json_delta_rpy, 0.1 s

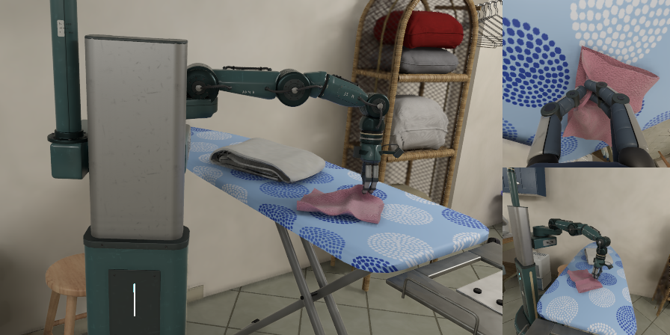R 131 -588 947, -11 -1 -99, -99 0 11, 0, tips 0 -7 122, 10 4 123, -10 7 124. Camera -1167 -163 1385, 95 -8 -29, -6 -100 6

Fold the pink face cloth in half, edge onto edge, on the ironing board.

{"arm": {"position": {"x": 0.7, "y": -0.6, "z": -4.0}, "rotation": {"roll": -0.3, "pitch": -0.4, "yaw": -0.5}}}
